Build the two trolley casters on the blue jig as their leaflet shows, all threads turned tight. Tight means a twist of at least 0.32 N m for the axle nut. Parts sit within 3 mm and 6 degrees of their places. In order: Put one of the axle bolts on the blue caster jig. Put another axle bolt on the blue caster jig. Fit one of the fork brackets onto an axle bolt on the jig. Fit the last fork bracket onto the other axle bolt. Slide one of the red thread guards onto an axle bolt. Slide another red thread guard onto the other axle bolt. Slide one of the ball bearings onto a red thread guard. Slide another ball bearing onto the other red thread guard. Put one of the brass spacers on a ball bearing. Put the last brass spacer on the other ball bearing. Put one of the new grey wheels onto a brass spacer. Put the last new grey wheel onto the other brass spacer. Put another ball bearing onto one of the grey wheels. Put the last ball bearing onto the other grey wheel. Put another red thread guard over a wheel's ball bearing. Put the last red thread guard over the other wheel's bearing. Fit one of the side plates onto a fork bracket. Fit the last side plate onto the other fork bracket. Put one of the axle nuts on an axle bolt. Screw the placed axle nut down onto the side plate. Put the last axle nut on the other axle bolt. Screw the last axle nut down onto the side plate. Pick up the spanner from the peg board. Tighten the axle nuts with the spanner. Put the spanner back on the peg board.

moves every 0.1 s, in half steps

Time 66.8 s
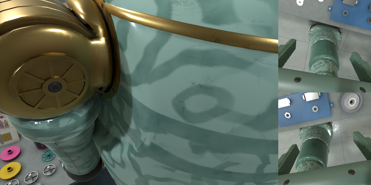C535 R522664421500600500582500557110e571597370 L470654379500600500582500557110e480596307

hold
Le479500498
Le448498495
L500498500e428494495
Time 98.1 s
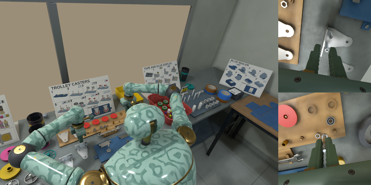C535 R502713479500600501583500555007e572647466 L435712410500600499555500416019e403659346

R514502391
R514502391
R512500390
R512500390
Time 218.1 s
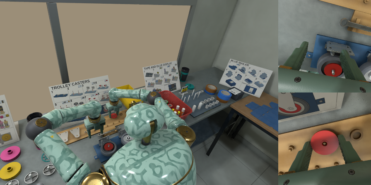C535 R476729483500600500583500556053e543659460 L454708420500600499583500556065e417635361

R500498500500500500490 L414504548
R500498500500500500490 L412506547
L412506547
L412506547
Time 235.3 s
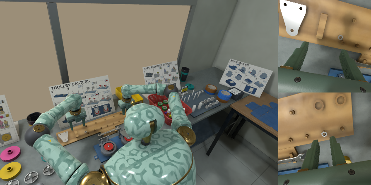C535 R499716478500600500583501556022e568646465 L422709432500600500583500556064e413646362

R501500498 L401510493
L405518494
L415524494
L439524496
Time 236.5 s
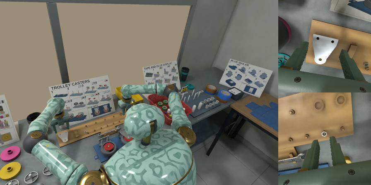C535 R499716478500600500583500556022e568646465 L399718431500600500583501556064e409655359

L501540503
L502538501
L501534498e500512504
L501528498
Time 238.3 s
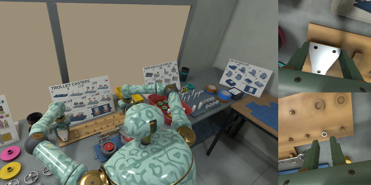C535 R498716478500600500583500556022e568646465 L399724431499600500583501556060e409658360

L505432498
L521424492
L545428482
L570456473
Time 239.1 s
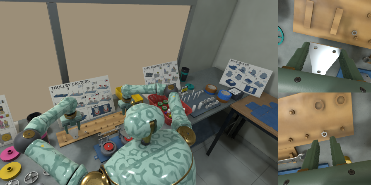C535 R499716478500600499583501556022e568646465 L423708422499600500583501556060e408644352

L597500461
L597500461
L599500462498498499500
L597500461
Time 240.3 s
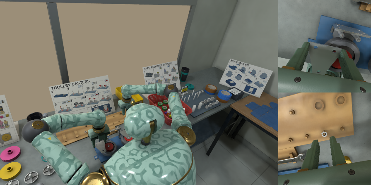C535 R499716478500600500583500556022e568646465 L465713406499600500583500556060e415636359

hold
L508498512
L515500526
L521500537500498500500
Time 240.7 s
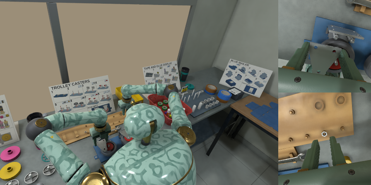C535 R499716478500600500583500556022e568646465 L467713410499600500583501557060e416636361

L522500544500498500500
L520498539
L516498529
L509498515
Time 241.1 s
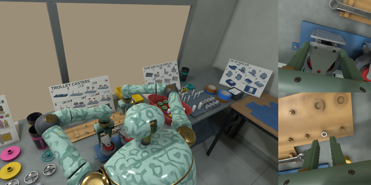C535 R499716478500600500583500556022e568646465 L470713418499600499582501557060e421637369

hold
hold
hold
L500502500
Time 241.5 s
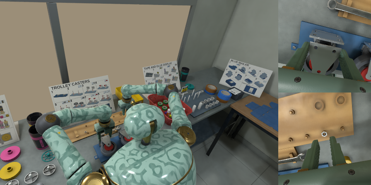C535 R499716478500600500583500556022e568646465 L471713418499600500582501557060e422637369

L500506500
L500508500
L500508500
L501510498
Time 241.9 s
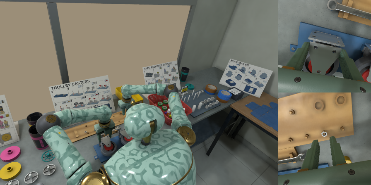C535 R499716478500600500583500556022e568646465 L470715419499600500582501557060e422638370

L501510498
L501510498
L501510498
L501508498
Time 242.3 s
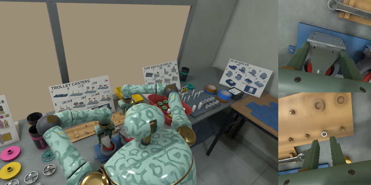C535 R499716478500600500583500556022e568646465 L470718418499600500582501557060e421640370

L501504498
hold
hold
L500498500
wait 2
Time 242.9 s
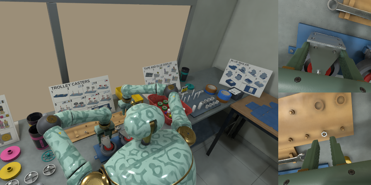C535 R499716478500600500583500556022e568646465 L470718419499600500582501557060e421640370

hold
R501514498 L501498498500500500510
R499532497 L501496498500500500507
R499542497 L501482498
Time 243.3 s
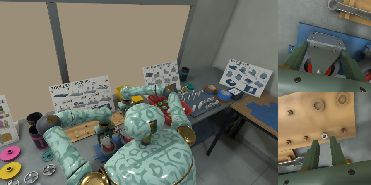C535 R498721478500600500583500556022e568648465 L470717418499600500582501557067e421640370

R500540500 L500464500
R501536498 L489452506500514500500
R501530498 L479452513500530500500
R500516500 L477470514500546500500
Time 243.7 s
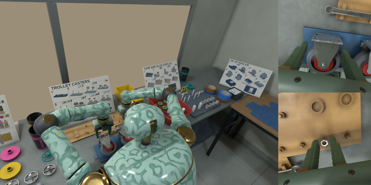C535 R498728478500600499583500556022e567653466 L467708420500600500590500544067e421636368

R501504498500498500478 L477490512500558500500
L475500513500564500500
L471502516500566500500
L469502517500568500500
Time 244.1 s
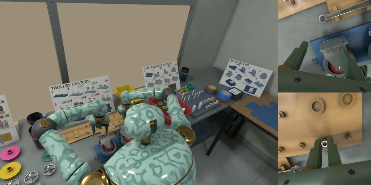C535 R499729478500600500582500557012e567653466 L462708424500600500600500496067e418643367

R500498500 L468502519502568501500
L471502518502566501500
L471502518500566500460
L469502517500566500460
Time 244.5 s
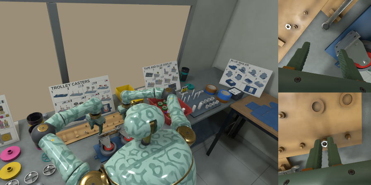C535 R498728478500600500582500557012e567653466 L455708428500600500585500448043e415650367

L469502517500566500464
L471502516502566501500
L474504515502566501500
L477504514500566500500
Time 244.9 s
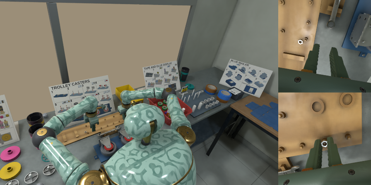C535 R498728478500600500582500557012e567653466 L448709431500600500550500413022e414657367

L479504513500566500500
L480504511502562501500
L477506512502554501500
L460518522500532500500
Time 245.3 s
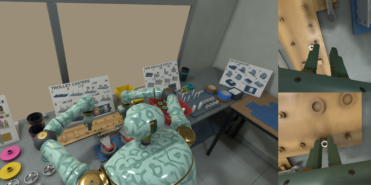C535 R498728478500600500582500557012e567653466 L443710435500600500509500400022e414663368

L445528533500512500500
L448530530
L463524521
L481512509
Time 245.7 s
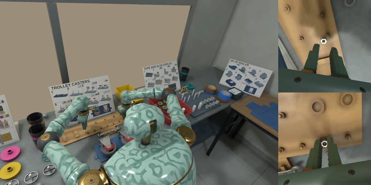C535 R498728478500600500582500557012e567653466 L433716440500600500507500400022e415668370

hold
hold
hold
R501482498
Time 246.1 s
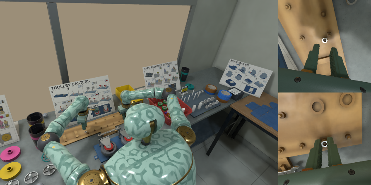C535 R498728478500600499582500557012e567653466 L433717440500600500507500400022e415669370

R501462498
R501440498
R502424494500498500500
R507420473500478500500
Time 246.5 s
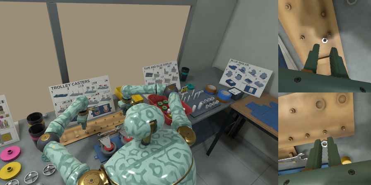C535 R499714477499600500581501559012e568647465 L433716440500600500507500400022e415669370

R511428444500454500500
R516456416501424498500
R521488400499402497500
R522502392499392497500
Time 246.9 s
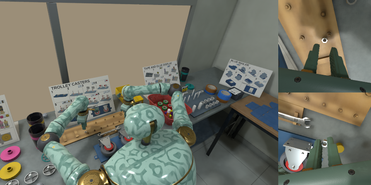C535 R502707459499600500533500594012e574643465 L433716440500600500507500400022e415669370

R523504390499392497500
R521502389499392497500
R520502393499392497500
R520506402499390497500
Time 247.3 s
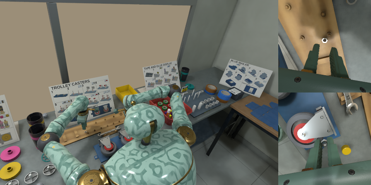C535 R507707436500600500454500589012e572646465 L433716440500600500507500400022e415669370

R517510418498392499500
R510520446498392499500
R505528472500392500500
R502522490500392500500
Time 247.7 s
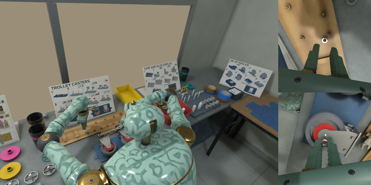C535 R509712426501600500404501527012e568654467 L433717440500600500507500400022e415669370

R502508496500392500500
R501500498500392500500
R501498498502394501500
R501500498503394499500
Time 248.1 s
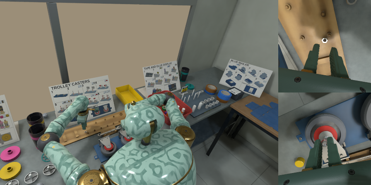C535 R509712426500600500414500449012e567663467 L433716440500600500507500400022e415669370

R500500500503392499500e492544499
R500500500500392500500
R501500498500396500500
R501500498500416500500
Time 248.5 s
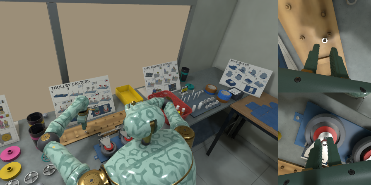C535 R509712426500600500476500403012e566672467 L433716440500600500507500400022e415669370

R501498498500440500500
R501498498500468500500
hold
R500500500
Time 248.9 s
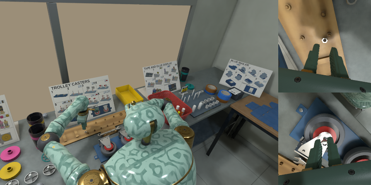C535 R509712426500600500496500400012e565675467 L433716440500600500507500400022e415669370

hold
hold
R499504497
R499508497e494514498
R499510497
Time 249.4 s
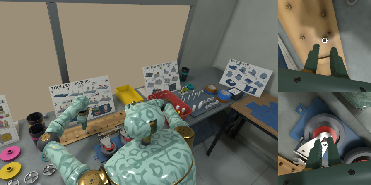C535 R508713426500600500496500400012e565677466 L433716440500600500507500400022e415669370

R498510499
R501510498
R501510498
hold
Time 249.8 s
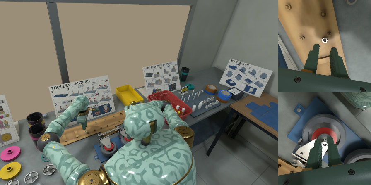C535 R508716426500600500496500400012e565679466 L433716440500600500507500400022e415669370

R500502500
R500500500
hold
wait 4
R501500498500546500504
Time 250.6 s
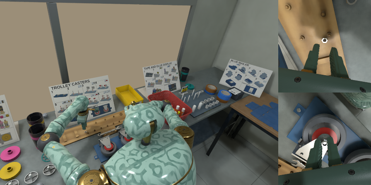C535 R508716426500600500496500400012e565679466 L433716440500600500507500400022e415669370

R501500498500592500500
R500500500500610500500
R500500500500610500500e505462504
R500500500500610500500
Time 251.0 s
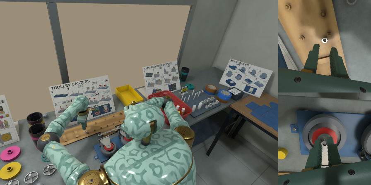C535 R508716426500600500428500430012e566670467 L433716440500600500507500400022e415669370

R502500501500610500500
R503500499500610500500
R501500498500610500500e503464499
R500500500500610500500
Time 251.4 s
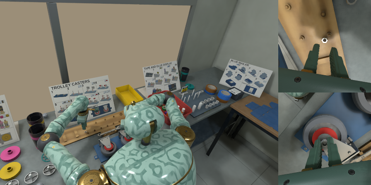C535 R508716426501600500400501506012e567661467 L433716440500600500507500400022e415669370

R500500500500610500500
R503500499499610502500
R502500501499610502500
R500500500500610500500
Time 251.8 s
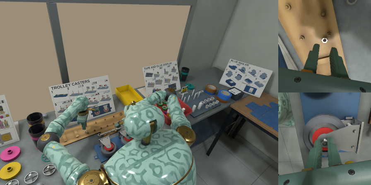C535 R508716426500600499438500578012e568652466 L433717440500600500507500400022e415669370

R500500500500610500500e497464492
R500500500500610500500
R500500500499612502500
R501500498499610502500
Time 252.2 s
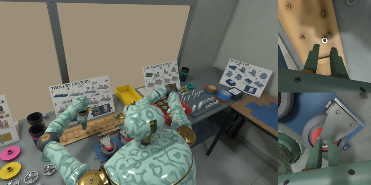C535 R508716426500600499517501599012e567644464 L433716440500600500507500400022e415669370

R501500498500610500500
R500500500500610500500e498464488
R500500500499610502500
R502500501499610502500
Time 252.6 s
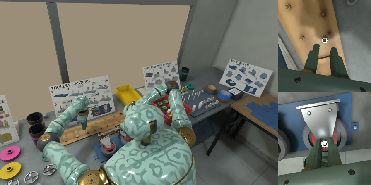C535 R508716426500600500585500553012e566636461 L433717440500600500507500400022e415669370

R501500498499602502500
R501500498500564500500
R500500500500522500500
hold
